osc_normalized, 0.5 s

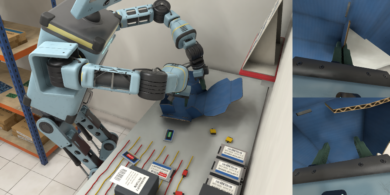R 491 58 27, 5 30 -95, -99 16 0, 65. L 620 177 61, 33 -4 -94, 15 99 1, 2. Base. Camera 477 -1034 806, -11 82 -57, 99 14 -1

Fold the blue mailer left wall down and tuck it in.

[-0.004, -0.019, -0.116, 0.000, 0.000, 0.010, -0.18, -0.140, 0.015, -0.012, -0.032, -0.223, 0.001, 0.93, 0.000, 0.000, 0.000]
